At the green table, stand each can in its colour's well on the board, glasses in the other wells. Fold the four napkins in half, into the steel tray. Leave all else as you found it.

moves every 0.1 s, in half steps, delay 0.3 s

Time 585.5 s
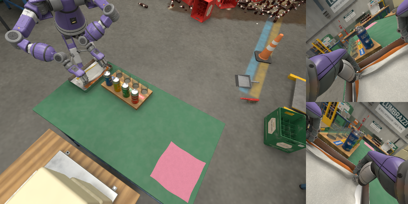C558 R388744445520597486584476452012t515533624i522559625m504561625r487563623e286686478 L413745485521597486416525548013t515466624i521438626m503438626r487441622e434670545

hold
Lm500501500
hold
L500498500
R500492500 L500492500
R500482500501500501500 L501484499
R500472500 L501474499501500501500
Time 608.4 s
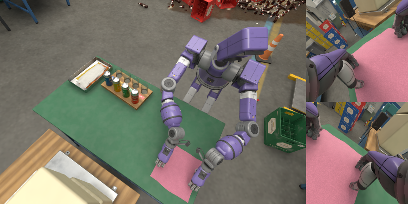C558 R534753306499600499446499416051t515514625i521580625m504580625r487581621e535696402 L574753280500600499554501584051t515486624i521420625m504420626r487419622e651710342

L500510500
hold
hold
hold
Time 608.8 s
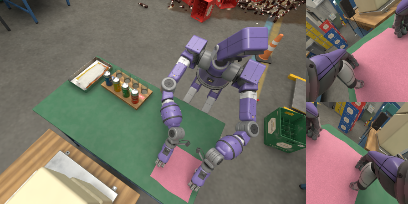C558 R534753306499600499446499416051t515515625i521580625m504580625r487581621e536696402 L574754280500600499554501584051t515486624i521420625m504420626r487419622e651711342

Lt501499501
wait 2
Lt501499500
R500508500503500500500
Lt501499499
hold
L500508500t501499499
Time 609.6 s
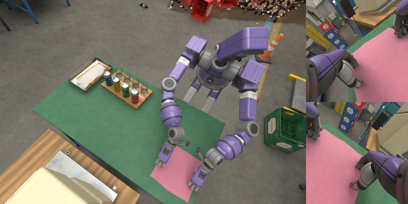C558 R534753306500600499446499416050t515515625i521580625m504580625r487581621e536696402 L574754280500600499554501584050t515485625i521420625m504420626r487419622e650711342

Lt501500500
hold
hold
L500508500
L500510500
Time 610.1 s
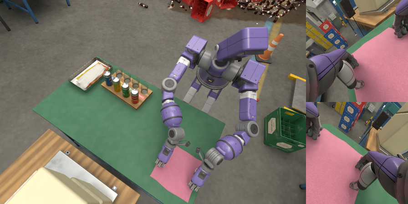C558 R534753306500600500446500416050t515515625i521580625m504580625r487581621e536696401 L574754280500600499554501584051t515486624i521420625m504420625r487419622e650711342

R500510500
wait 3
Rt501514500i501495501m500495501r499494501 Lt501499501
hold
Ri500494501r500494500
Ri499493499m500494500r501493500
Ri499492499m500493500r501493500 Lt501500500
Ri500493499r501494500 Lt501501500
Rm500493500r500496499
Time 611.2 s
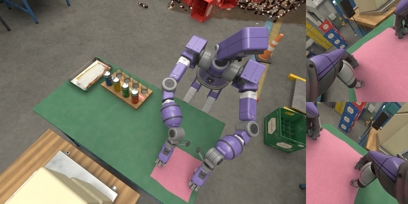C558 R534753306499600500446500416040t516523625i522575626m504580626r486575622e536696401 L574754280500600499554501584050t515485625i521420625m504420626r487419622e650711342

Rm500493499
Rm500493499
Rm500493499 Lt502500500
hold
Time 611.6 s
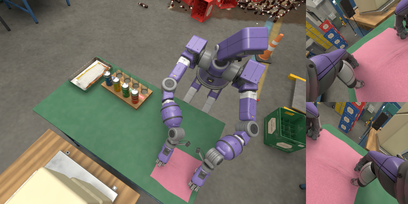C558 R534753306499600499446499416031t516526625i521567625m504578627r488568622e536696401 L574754280500600499554501584050t515486624i521420625m504420626r487419622e650711342

Rm500493500
Lt502492500i500506500m500507500r500506500
Lt503485500i500505501m499505501
Rm500493499 Lt503483499i500505501m499506501r500507500
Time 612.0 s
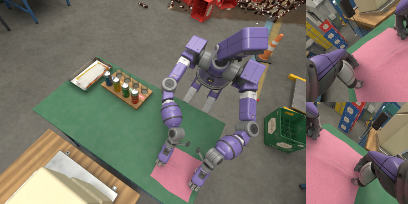C558 R534753306499600500446499416028t516528625i521567625m504575626r487567621e536696401 L574754280500600499554501584050t515486624i521420625m504420625r487419622e650711342

Rm500493499 Lt502485499i500505500m500506500r500506500
Li500507500m500507500r500506500
Rm500493499 Lt500499500i500507499r500506500
Rm500493499 Li500505500m500507500
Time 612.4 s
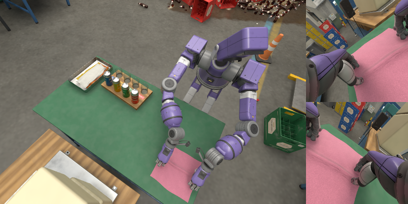C558 R534753306499600499446499416027t516528625i521566625m504574626r487567621e536696401 L574754280499600498554502584035t517474624i521425626m503422626r487426622e650711342

hold
Lt500501501m501507499
Lm501508499
hold
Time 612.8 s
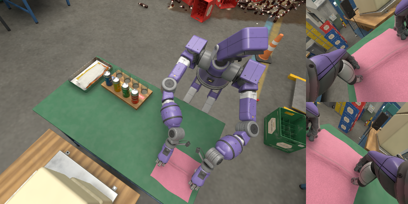C558 R534753306499600499446499416025t516528625i521566625m504571626r487567621e536696401 L574753280499600498554502584027t517470624i521433626m503423627r487433622e651711342

hold
Lm500507499
Lt499502500m500507499
R501510501 L503510500m500507499
R501508501
Lm500507499
hold
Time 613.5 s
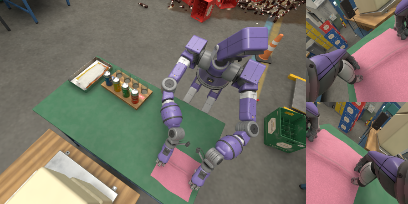C558 R534753306499600500446499416025t516528625i521566625m504570626r487567621e536696401 L574754280499600498554502584025t517470625i521434626m504427626r487433622e651711342

L503508503
hold
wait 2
Rt501509500m500494499 Lt500501500
hold
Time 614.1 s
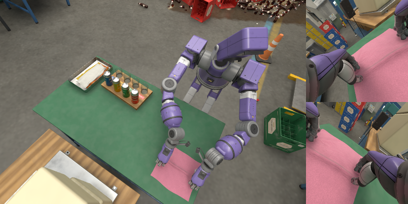C558 R534753306499600500446499416025t516528625i521566625m504569626r487567621e536696401 L574754280499600498554502584024t517471624i521434626m504430626r487433622e650711342

L503508500
hold
hold
hold
hold
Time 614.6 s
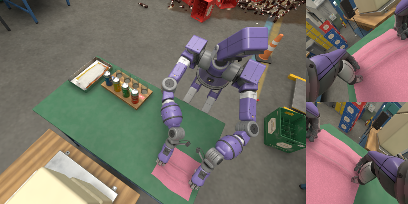C558 R534753306500600500446500416019t516531626i521567625m504564625r487567621e536696401 L574754280499600498554502584024t517471624i521434626m504431626r487433622e650711342

hold
hold
Lt500492500m500506499
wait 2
Lt500490499
Lt499488498
Lt498486497
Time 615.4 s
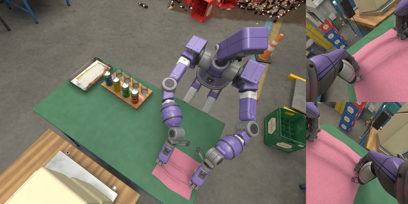C558 R534753306500600500446500416019t516532626i521567625m504564625r487567621e536696401 L574753281499600499554501584019t517469625i521434626m504435625r487433622e650711342

Lt499483495
Lt499486495
Lt501501500
Lt502509503
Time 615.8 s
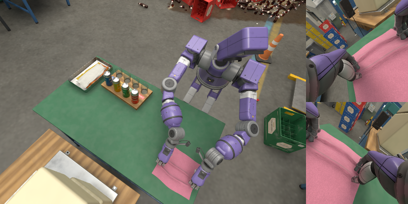C558 R534753306500600500446500416019t516532626i521567625m504564625r487567621e536696401 L574754280500600499554501584009t516459624i521434626m504436625r487433622e650711342

Lt502511504
hold
hold
Lt499505501
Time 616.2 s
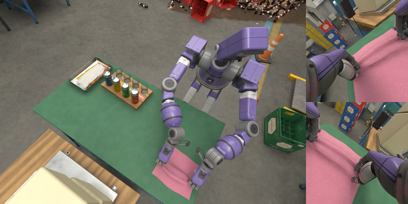C558 R534753306500600500446500416019t516532626i521567625m504564625r487567621e536696401 L574754280499600499554501584006t517457623i521435626m504437625r487433622e650711342

R499508499 Lt498508501
R499506499
Lt497508500
Li500499500
R499504499 Lt497504500
Lt498499500
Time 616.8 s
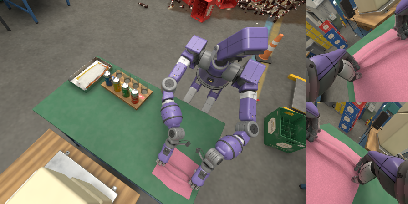C558 R534753306500600500446500416018t516532626i521567625m504564625r487567621e536696401 L574754280499600499554501584011t517462624i521435626m504437625r487433622e650711342

Lt499493499
R499506499 Lt499490499
hold
Lt501497500
Lt503503501
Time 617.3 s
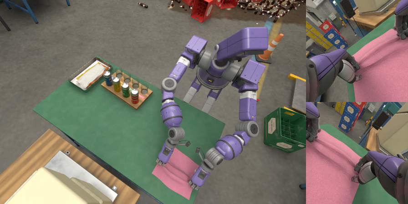C558 R534753306500600500446500416017t517534625i521567625m504564625r487567621e536696401 L574754280499600499554501584014t515465624i521435625m504437625r487433622e650711342

Lt503505501
Lt502505501
hold
Rt501510497 Lt500504501
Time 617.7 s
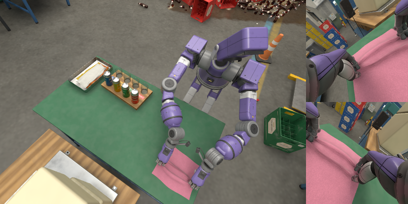C558 R534753306500600500446500416016t517535625i521566625m504564625r487567621e536696401 L574754280499600499554501584007t515458623i521435625m504437625r487433622e650711342

Lt499505501
Rt501508498
Lt498505501
Lt498504501
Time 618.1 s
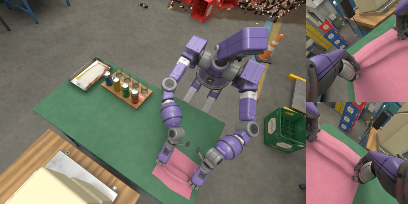C558 R534753306500600500446500416011t518539624i521566625m504564625r487567621e536696401 L574754280499600499554501584010t517461624i521435625m504437625r487433622e650711342

Lt497503501
hold
Lt497502501
Lt496501500
hold
Lt496501500
Lt496501500
hold
Lt501500500i500503500m500502500r500504500
Lt502498501i500505500m500504501r500506500
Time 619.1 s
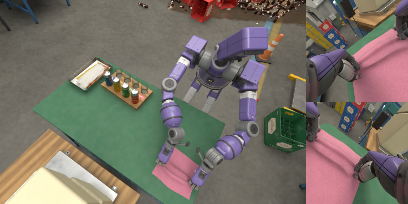C558 R534754306500600500446500416005t518544623i521566625m504563625r487567621e536696401 L574754280499600499554501584010t514461624i521435625m504437625r487433622e650711342

hold
L503506500t501496500i500506500m500505500r500506500
L503506500t501494500i500505500m500506500r500506500
Lt501494500i500505500r500506500
Li500506499m500507499r500506500
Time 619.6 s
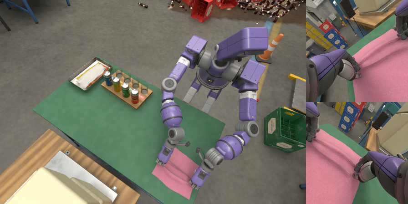C558 R534754306500600500446500416005t518544623i521566625m504563625r487567621e536696401 L574754280499600499554501584006t514460625i521439625m504439626r487438622e650711342

L503506500t500494499i500507500m500502499r500506500
Lr500506499
Li499509499r501507499
L501504499t501491498m500504499r501504500
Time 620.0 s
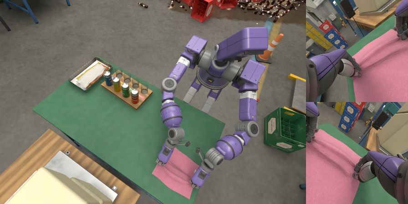C558 R534754306500600500446500416005t518544623i521566625m504563625r487567621e536696401 L574753280499600499554501584000t515458626i521443626m504443626r487446622e651711342

Lt502483495i499512496m500506498
Lt503474490i498515494m501508497r500501500
Lt503471488i498516493m501508496
Lt503472489
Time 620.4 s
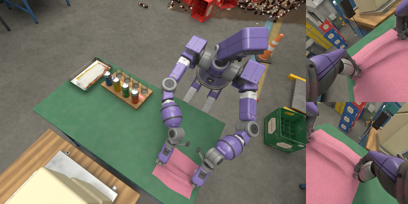C558 R534754306500600500446500416005t518544623i521566625m504563625r487567621e536696401 L574753280500600499554501584000t514458626i521446627m504444626r488452622e651711342

hold
hold
Li500517493
hold
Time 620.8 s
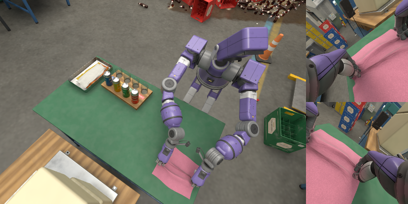C558 R534754306500600500446500416005t518544623i521566625m504563625r487567621e536696401 L574753280500600499554501584000t513458626i520446627m504446625r488453622e651711342

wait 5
R497496497
R494490494
R493490490499502499500
R493494487
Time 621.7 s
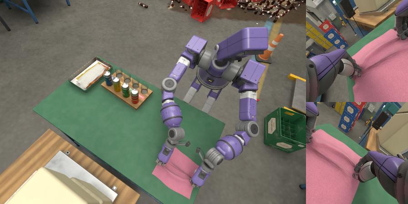C558 R534753306500600500446500416005t518544623i521566625m504563625r487567621e536696401 L574753280500600499554501584000t514457625i522446627m504446625r488453622e651711342

R493498490
hold
hold
hold
